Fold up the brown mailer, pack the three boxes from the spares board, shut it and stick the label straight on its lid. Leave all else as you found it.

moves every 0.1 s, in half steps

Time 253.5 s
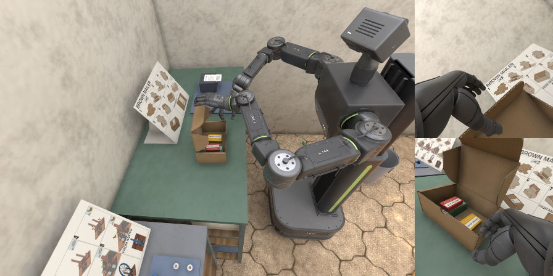C548 R512687446505591458401498485031t512518604i519563605m503560605r489561602l477563592e583636523 L485641421442577526574563476064t513500605i518423605m504424605r489424602l477421590e545631330

L453442503505532462500t500496500i500506500m500505500r500504500l500506502e502448506
Ri498499501 L447468505506524469500t500495500m500505500r500505500l500507501e497468518
L445498509502516477500t500494500i500504500
Ri498499500 L455514509501508486500l500502500
Ri498499500 L471516506t500495500i500504500m500502500
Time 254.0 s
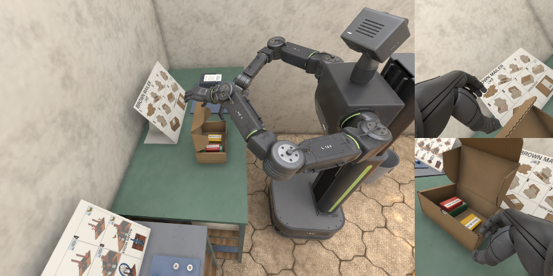C548 R512687446504591458401498485031t512518604i518562606m503560605r489561602l477563592e583636523 L477636422463586534580548465051t513493604i518430605m504430605r490429602l477428591e545624333

Ri497498500 Lt501484499i500509500m500505500
Lt500499500i500499500m499500500
Li500497500m500499500
Li500495500
hold
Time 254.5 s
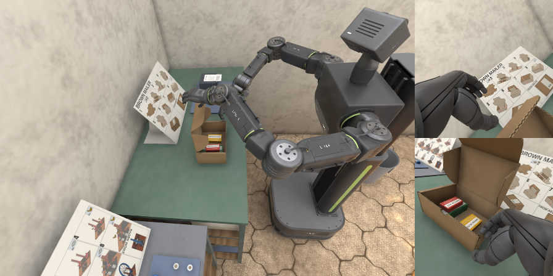C548 R512687446504591458401498485031t512518604i517562605m503560605r489561602l477563592e583636523 L475637422464587535581547465047t513490604i518431605m503431605r490429602l477428592e545625334

Ri498497500
hold
L501502502
hold
Ri498497501
Ri499496501
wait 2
Ri498496499
L504506499
L517522499
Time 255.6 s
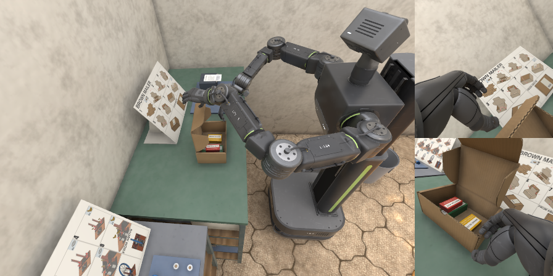C548 R512687446504591458401498485031t512518604i518561606m503560605r489561602l477563592e584636523 L475637423464587535581547465048t513491604i518431605m504431605r490429602l477428592e545625334

L536536496
L553542495
L564542496
L570542496
L568546498499500498500e510522471
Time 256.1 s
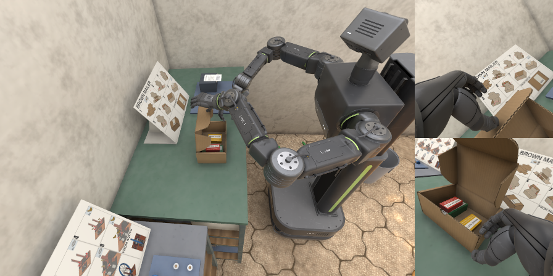C548 R512687446504591458401498485031t512518604i518561605m503560605r489561602l477563592e583636523 L484644422464587535581547465047t513490604i518431605m504431605r490430602l477428592e546629329

L564552499e509522474
L558560498499500496500
L548566499498502494500
L536572499498500494500t500502500
Ri498495499 L517576499496500493500t500503500
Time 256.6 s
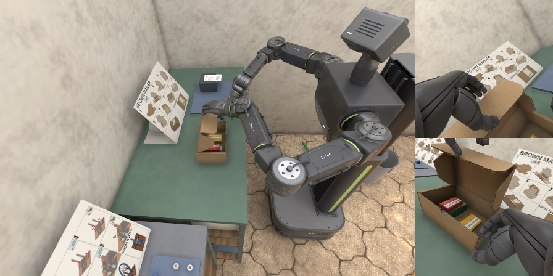C548 R512687446504591458401498485031t512518604i518561605m503560605r489561602l477563592e583636523 L495655421466588534582545464047t513490604i518431605m504430605r490430602l477428592e547634325

L504578502t500502500
L500576503500500500500
L501572504502502506500t500498500i500501500r500503500l500501500
Ri499494500 L508564504506500513500t500492500i500503500m500501500e509550492
L516550500507500518500t500498500i500501500e512550490
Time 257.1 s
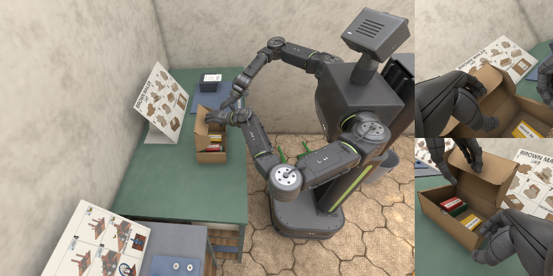C548 R512687446504591458401498485031t512518604i517561605m503560605r489561602l477563592e583636523 L496669421464587534581547465046t513490604i518431605m504430605r490430602l477429592e548643325

L516534500507500515500
Lt500503500r499501500
L503508500
Ll500501500
hold
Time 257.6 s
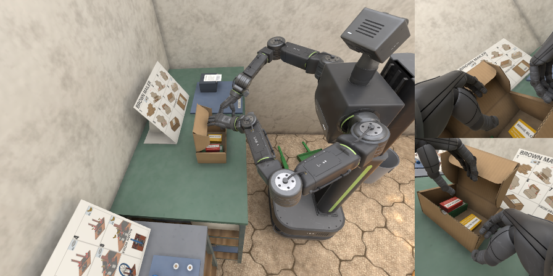C548 R512687446504591458401498485031t512518604i518561605m503560605r489561602l477563592e583636523 L497672421459583536578553466046t512490604i518432605m504431605r489431602l477428591e550648323

Ll500502500
L506496501500500497500r501500500
L522482498498500491500l500502501
Ri498494500 L540464495496500485500
L550442495495502481500
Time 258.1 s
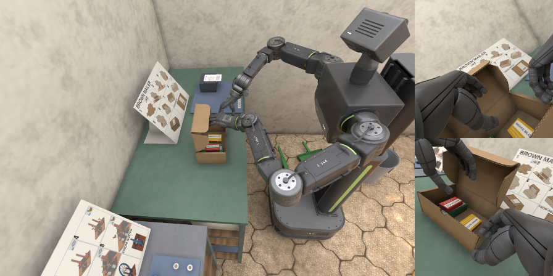C548 R512687446504591458401498485030t512518604i518560605m503560605r489561602l477563592e583636523 L500671421461585536579551466046t512490604i518432605m504431605r490431602l477430592e549646323

L550424495494502477500t500504500i500496500m500497500r500496500l500498500
L543408495493504472500l500497500e495418497
Ri499495499e495504497 L529400497493504470500m500497500l500496500e494410502
L510398497493504467500t500504500i500496500m500496500r500496500l500496499
L486402499493504467500l500497499
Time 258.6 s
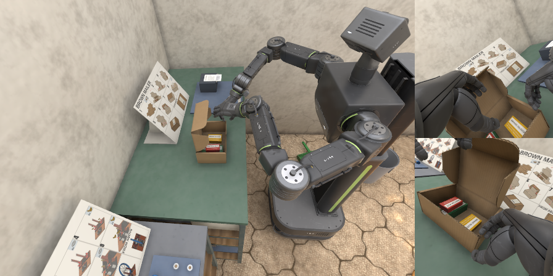C548 R512687446504591458401498485030t512518604i518560606m503560605r489561602l477563592e583636523 L507657420475591533585537463053t512493604i518428605m504428605r490428602l477426592e549632322

L454412504492502465500t500504500i500496500m500496500r500496500l500497499
L425426510492502468500
L399446517491502471500
L380464519492500475500t500503500i500497500m500497500r500497500l500496499
L369484518493500480500
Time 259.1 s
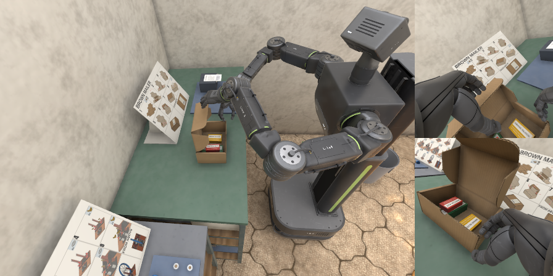C548 R512687446504591458401498485030t512518604i518560605m503560605r489561602l477563592e583636523 L494642422497596527591514460062t512498604i518423605m504424605r490423602l477422591e545622333

L375498513493500482500
L410506508
hold
Ri498496499
Ri498496500
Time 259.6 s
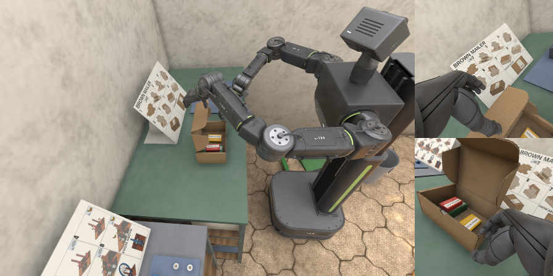C548 R512687446505591458401498485030t512518604i518560605m503560605r489561602l477563592e583636523 L478641424506597524591505459066t512500604i518421605m504422605r490421602l478422590e542622347

hold
Ri498496500 L500502500500498500500
hold
hold
hold
L483520501499500496500
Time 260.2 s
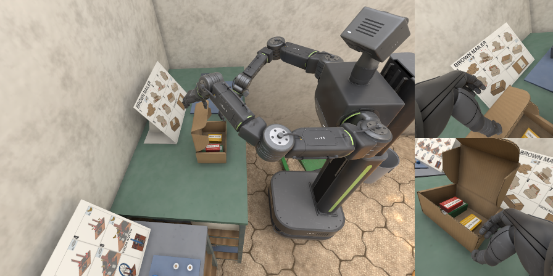C548 R512687446504591458401498485030t512518604i518560605m503560605r489561602l477563592e583636523 L478642424505597524592505460066t512500604i518421605m504422605r490421602l478422590e542622347

L467542501495500491500t500497500i500503500m500503500r500503500l499501500
L467560501494500490500t500494500m500502500
L480566501491500489500t501481500i500509501m500505500r500505500l499503501
L499560498t500497500i500503500e495518512
L512554498492500494500t501490500i500506500m500504500r500505500l500502500e498514501
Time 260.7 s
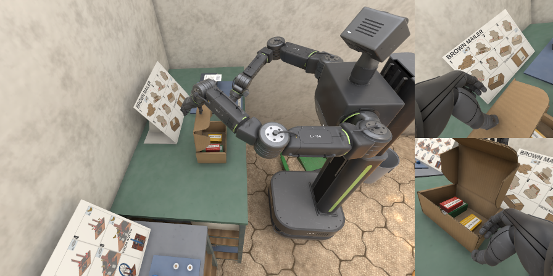C548 R512687446504591458401498485030t512518604i518561605m503560605r489561602l477563592e583636523 L474652424511597520592498460049t513489605i518428606m504426605r490426602l477427592e542625353

L520546496t501480496i500513498m500509499
L527542495494500499500t501475495i500515499m500509499r500504500l499501499
L540538495496500508500t502470490i499518497m500512498l499500499
L556536495501500517500t500516502i500493501m500499501l499498499
L566536495506500529500t499524503i500491501l499498498
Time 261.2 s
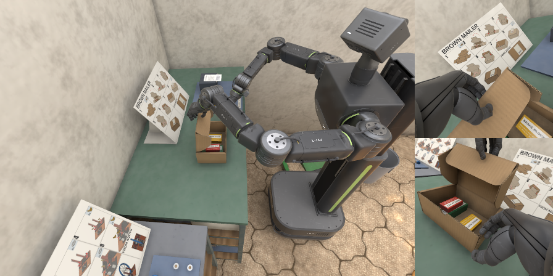C548 R512687446504591458401498485031t512518604i518561605m503560605r489561602l477563592e583636523 L481659423507598518592500460026t514475603i517437605m504436605r490430602l478432593e542628346

L569538495511500538500t498530503i501489500
L569538495515500542500t498520499i501493499l500502499
L567538496517502546500t498511499l500498499
L563542497519502544500t500490500i500505500m500503499r500505500l500503500
L558544498520502546500t501468497i499515500m500508499r500506500l500503500e524560441
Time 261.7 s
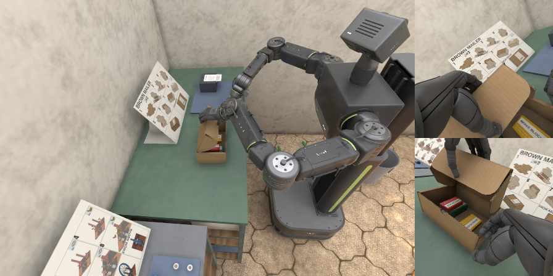C548 R512687446504591458401498485030t512518604i518561605m503560605r489561602l477563592e583636523 L491666422480594526588530462056t513498604i518428605m504431605r490432602l477432592e545635331

L553546498522502545500t503452489i499524497m500513497e526572450
L546546498520502543500t503455485i499524496m500513497
L533534499517502533500t501474491i500521496m500511498r500502500l500502500
L520520499t499493498i500516497m500509499r500507500l499507500
L510510499505502509500t497505503i500511498m500507500r500510500l499510500
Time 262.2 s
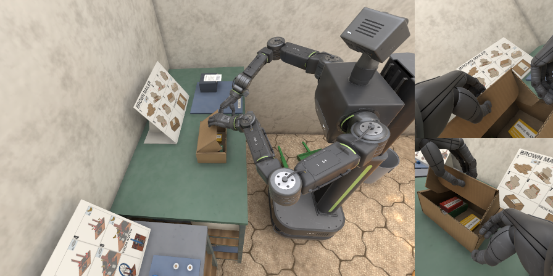C548 R512687446505591458401498485030t512518604i518560605m503560605r489561602l477563592e583636523 L497672422460584536578552466011t515465600i518441605m503443604r490440602l477438592e549647324

Ri498496500 Lt497509503i499507499m500504500
Lt497509503i500503500m500502500
Lt497507502i500501500
Lt497505501i501500500m500499500
Ri499495500
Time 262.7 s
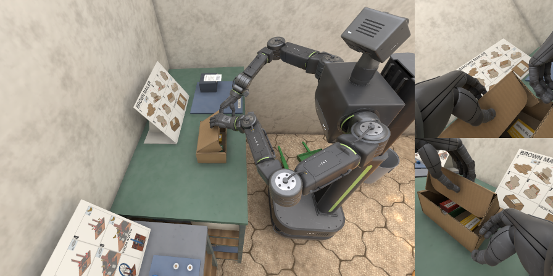C548 R512687446504591458401498485030t512518604i517561605m503560605r489561602l477563592e583636523 L498672422459584537578553466024t513478604i518441605m503443605r490446602l476444592e550648323

L499500498t498502500i500499500
hold
Lt499501500
hold
hold
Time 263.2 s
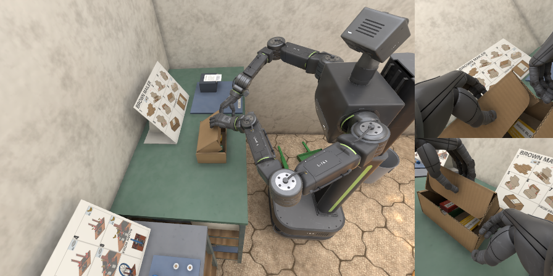C548 R512687446504591458401498485030t512518604i518560606m503560605r489561602l477563592e583636523 L498672422459584537578553466027t514481604i518440605m503443605r490446602l476444592e550648323

Lt498500500
hold
L503512500500500503500t499500500
L510528499502500506500t500499500
L514540498504500507500t500501500i500499500m500499500r500499500l500499500
Ri498496499 L517544499t500502500i500498500m500498500r500498500l500498500
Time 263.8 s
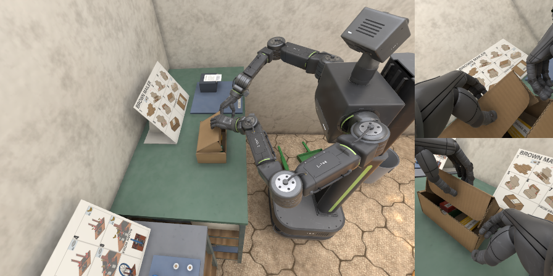C548 R512687446504591458401498485030t512518604i518561606m503560605r489561602l477563592e583636523 L499675421458583537577555466028t514482604i518440605m503442605r490446602l477444592e550650323

L517540499501500502500t499500500i500499500m500499500r500499500l500499500
L516534500499500496500t499500500i500499500m500499500r500499500l500498500
L513524500498500494500t498505500i500494500m500492500r500493500l500492500
Lt498505500m500491500r500491500l500489500
Lt497505499m500491500r500489500l500490500
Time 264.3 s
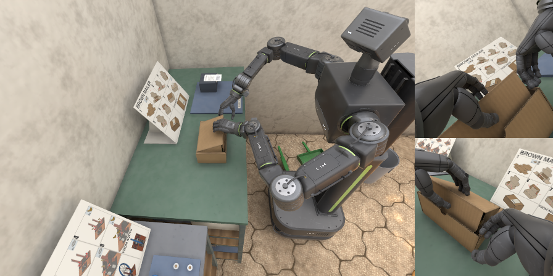C548 R512687446504591458401498485030t512518604i518561605m503560605r489561602l477563592e583636523 L502681421458583537577554466041t514488605i518434605m503435605r490439602l477436592e552654322

L501504502499500498500m500497500r500489499
Lt497501499m500501500r500495500
Lt497500500r499500500
L500500500t500491500i500504500m500501500r500507501l500504500
Ri499496500 L503500497495498494500t501489500
